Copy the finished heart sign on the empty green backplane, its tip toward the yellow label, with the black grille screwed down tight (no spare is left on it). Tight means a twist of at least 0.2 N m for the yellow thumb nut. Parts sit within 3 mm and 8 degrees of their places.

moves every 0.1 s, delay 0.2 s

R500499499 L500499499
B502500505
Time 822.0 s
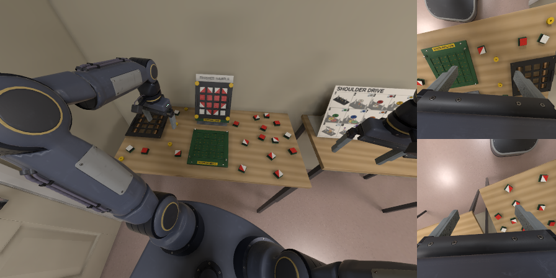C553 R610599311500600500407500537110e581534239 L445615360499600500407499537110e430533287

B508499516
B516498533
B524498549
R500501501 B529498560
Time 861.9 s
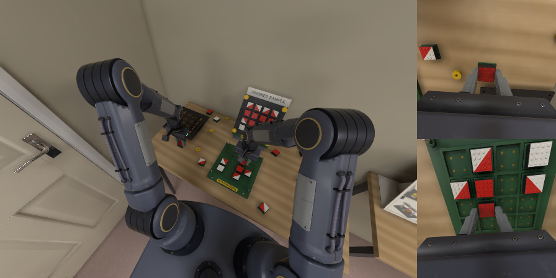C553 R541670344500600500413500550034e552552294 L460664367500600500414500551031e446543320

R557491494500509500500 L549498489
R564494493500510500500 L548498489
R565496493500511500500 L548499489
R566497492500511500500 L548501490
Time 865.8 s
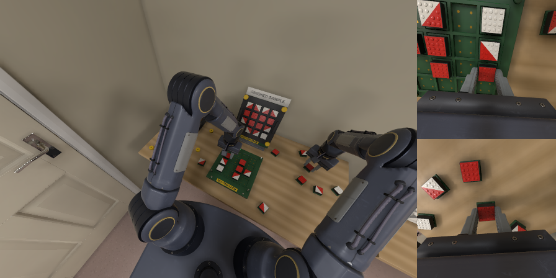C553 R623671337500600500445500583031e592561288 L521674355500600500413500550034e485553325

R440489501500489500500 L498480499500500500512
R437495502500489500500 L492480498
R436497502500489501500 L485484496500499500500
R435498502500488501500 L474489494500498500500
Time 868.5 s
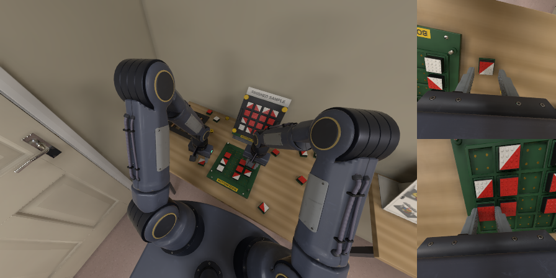C553 R550672339500600500413500550031e557550293 L486671347500600500409501541046e463542320

R501507499 L500518499
R500507499 L501511499
R500504499 L500505499
R500501499
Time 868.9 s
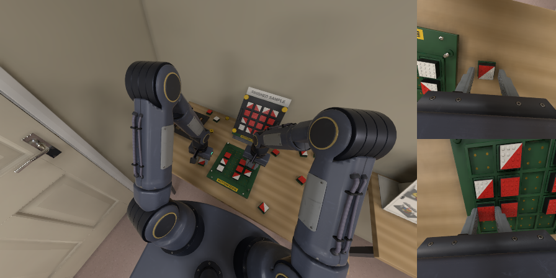C553 R550674339500600500413500550031e557551294 L486676347500600499409501541046e466545323

hold
R500500499500499500514 L500499499501500501482
R500500499500499500503
L501499499500500500500
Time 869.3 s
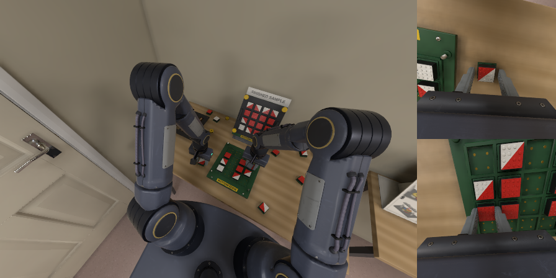C553 R550675339500600500413500550031e557552294 L486678347500600500409501541046e467546325

hold
hold
hold
hold
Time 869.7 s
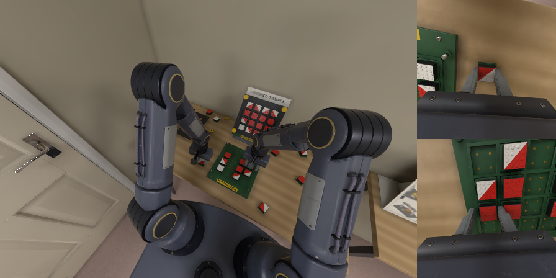C553 R550675339500600500413500549045e557552295 L486678347500600500409500541031e467546325

R500499499
L500497499
L502486499
R500499499 L505474501
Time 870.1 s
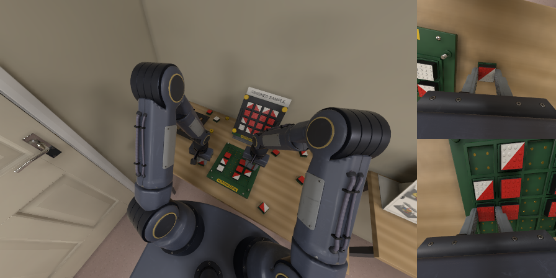C553 R550675339500600500413500549034e557552294 L486678347500600500409500541031e467546324

R500497499 L511469503
R500495499 L517472506500501500500
R500487499 L523481509500502500500
R502480499500501500512 L527490511500502500500
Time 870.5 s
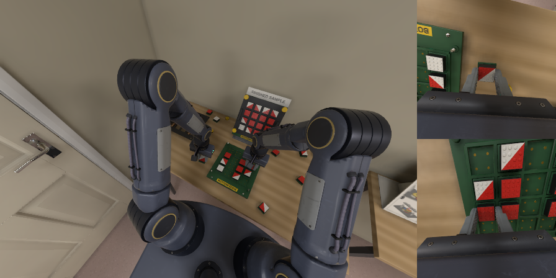C553 R550675339500600500413500549034e557552294 L488669348500600500409500541031e464542319

R510478497500503500500 L528496511500502500500
R521481493500505500500 L529497511500502500500
R537487488500508500500 L529498511500502500500
R549491485500511500500 L530499511500502500500
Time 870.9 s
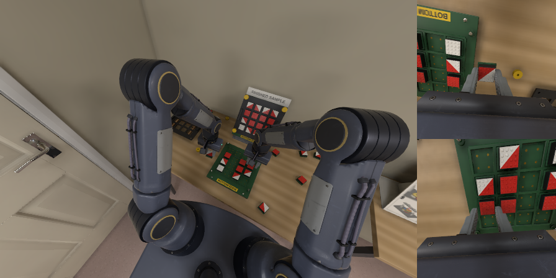C553 R551668339500600500414500551034e558548290 L498664353500600500410500543031e467542318

R555494484500512500500 L529500512500502500500
R556496484500512500500 L529501512500502500500
R555498483500513500500 L528502511501502499500
R554500483500513500500 L528503511501502499500
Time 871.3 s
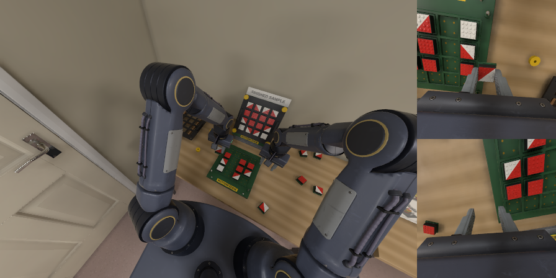C553 R569664334500600500422500562046e567545283 L510664358499600500411500546031e474546321

R554502484500512499500 L525503510500502500500
R554504485500512499500 L522504509
R550504486500511500500 L515506506500501500500
R543506487500510500500 L509508504
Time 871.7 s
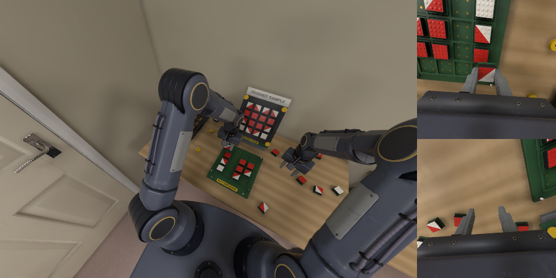C553 R592664327500600500434500575046e577545279 L522665363500600500413500548031e482551324

R530512491500507499500 L503513501
R518518494500504499500 L500516500
R507513497 L499511500
R502505498500501500500
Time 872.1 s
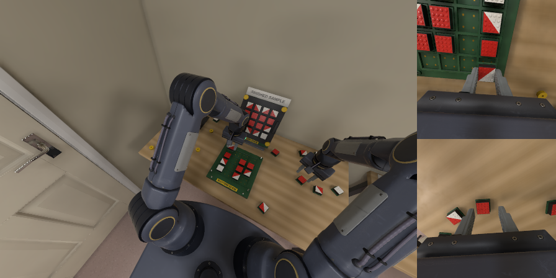C553 R609667322500600500445500584046e585548278 L526669365499600500413500549031e486555327

hold
hold
hold
hold
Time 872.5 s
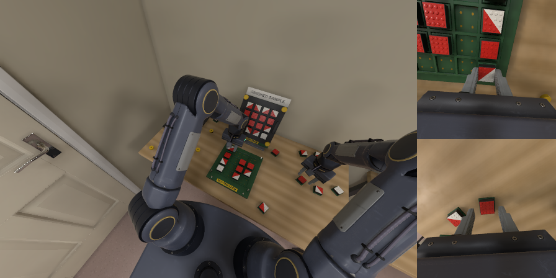C553 R612671322500600500447500585046e587551280 L526672365500600500413500549031e487556328

R498499500 L498499499
hold
R498499500 L498500500
hold
hold
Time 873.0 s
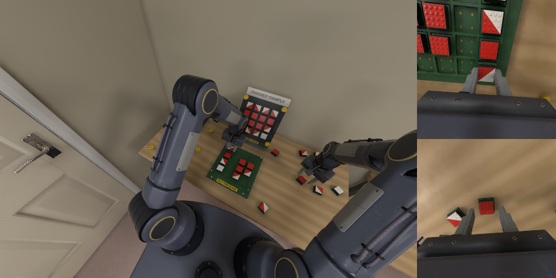C553 R611671322500600500447500585046e587551280 L526672365500600500413500549031e486556328

L499499499
R500505499 L499500499
R500514499 L499501499
R500518500 L499504499
R500514500 L499507499
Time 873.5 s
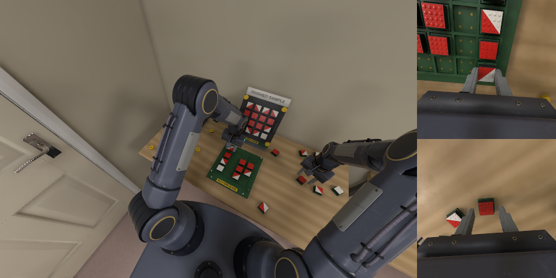C553 R612672322500600500447500585046e587551280 L526672365500600500413500549031e487556328

R500507499500500500482 L499506499500501500503
R499502499 L499503500
L499501499
hold
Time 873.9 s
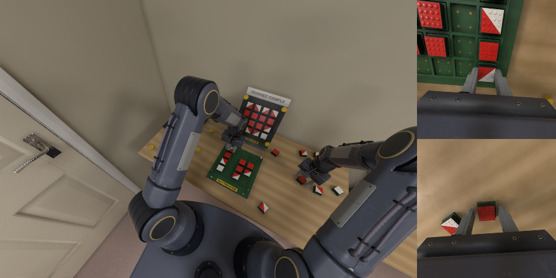C553 R612678322500600500447500585046e589555283 L526674365500600500413500550031e487557329

hold
hold
hold
hold
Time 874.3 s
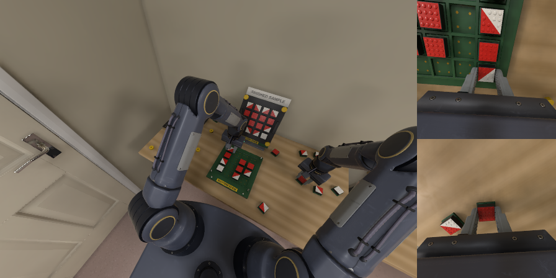C553 R612678322500600500447500585031e589555283 L526675365500600500413500550034e487558329

R497492500
R494479501501499500500
R484469503501497500500 L499498499
R470467505500495500500 L499497499
R455474508499493499500 L499491500
R445485511499491499500 L499483500
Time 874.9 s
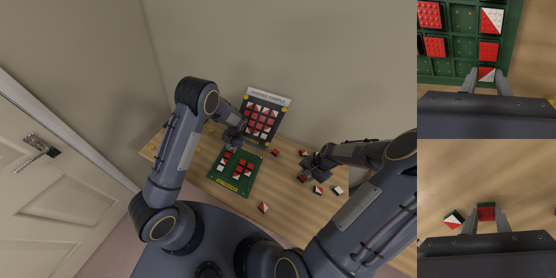C553 R609671323500600501445499584031e586550280 L526674365500600500413500550034e487558329

R440492512500491500500 L498478505501500499512
R438496512500490501500 L495480514501501499500
R439497512500490501500 L491486529501502499500
R437498513500490500500 L487490544501504499500
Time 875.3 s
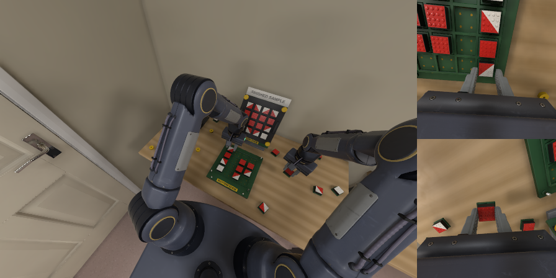C553 R588663327500600500436500577031e574544279 L526669365500600500413500550034e485555327

R437500512500490500500 L484493553502505499500
R438501512500490500500 L483495556503505499500
R439502512500490500500 L483497556503504498500
R438503512501490501500 L483499556502504498500
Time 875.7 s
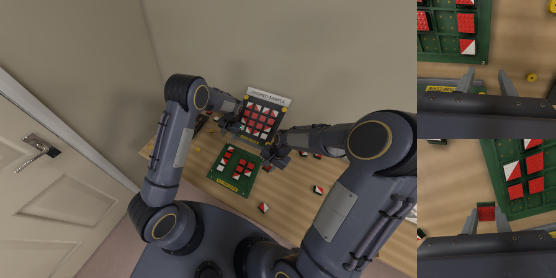C553 R563663332500600500425500567031e563543283 L521664382501600502416500554046e480558333

R441504511501491501500 L484501556502505498500
R448504510500492500500 L484503555503505499500
R460505508500494500500 L485504551503505499500
R473507505500496501500 L487504547503504498500
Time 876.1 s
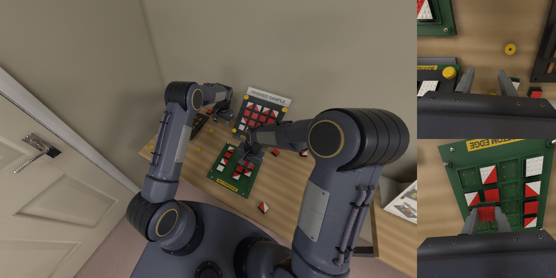C553 R538664337500600500417500555031e549546288 L515664406504600504420501560046e477569342

R486511502500498501500 L490509536502503499500
R495516500 L493516524502502499500
R499514499 L497516512
R501508498 L499508505
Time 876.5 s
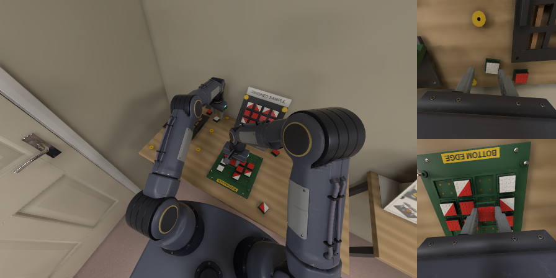C553 R525668340500600500413500550031e542550292 L509666425506600507423500564046e476588351

L501501500
hold
hold
hold
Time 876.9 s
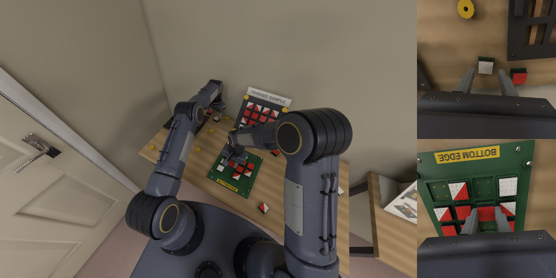C553 R525672340500600500413500550031e541552294 L508671428507599508424500565046e477594352

hold
R501499499 L501498498
hold
L501498498
R501499498
hold
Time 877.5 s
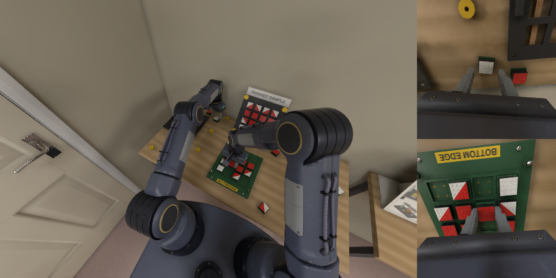C553 R525672340500600500413500550031e541552294 L508671428507599508424500565046e477594352

L501501499
R500502499501499500500 L501509499
R500504499 L502517499
R500506498 L501516499
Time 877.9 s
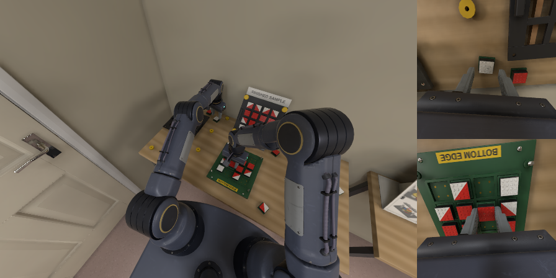C553 R525672340500600500413500550031e542552294 L508671428507599508424500565046e477594352

R500507499500500500514 L501510499500500500482
R500505499500500500503 L500504499
hold
hold
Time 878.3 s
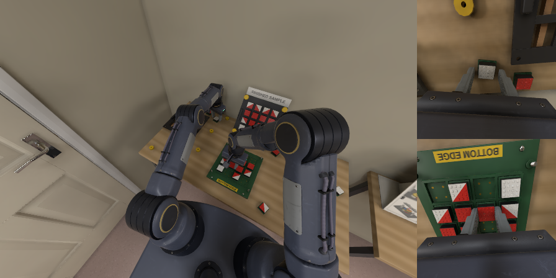C553 R525674340500600500413500549031e541553295 L509677429507599508424500565046e478599353

hold
hold
L500497498
L501485495
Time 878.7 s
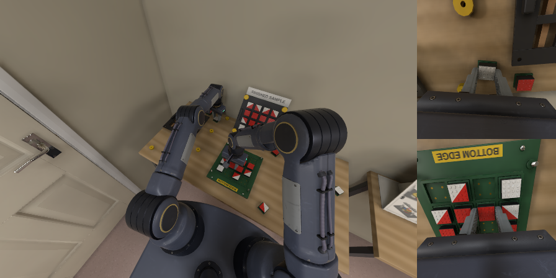C553 R525675340500600500413500549034e541553295 L509677429507599508424500565031e478599353

L502473491
R500497498 L505467481500499500500
R500495499 L509472469500498500500
R501487499 L512480458500498500500
